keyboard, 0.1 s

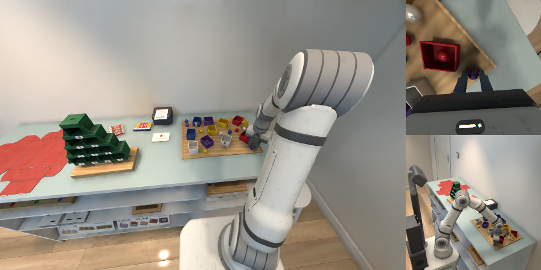R 273 557 489, -1 100 0, 84 1 -54, 27. Base. Camera 584, 0 69 72, 100 0 0

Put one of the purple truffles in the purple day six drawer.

> r1 x6
